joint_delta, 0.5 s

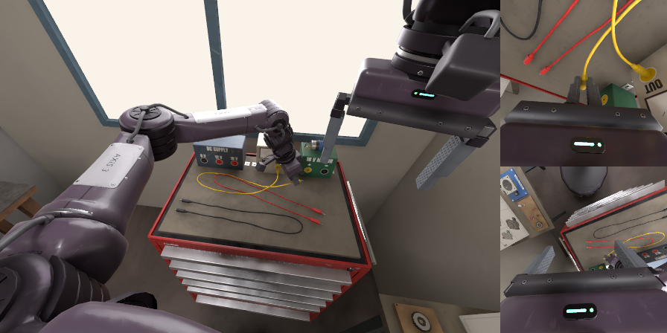R joints 160 13 -114 97 -81 66 164, 375 -32 407, 0 0 -100, 0 100 0, 110. L joints 90 29 -98 72 -61 9 87, 630 91 69, 19 -34 -92, 75 66 -9, 11. Torso joints 842. Base. Camera 131 36 586, 66 31 -69, 42 -91 0

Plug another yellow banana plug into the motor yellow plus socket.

R499500500500501500500500 L451505576558490373804490 B500500500
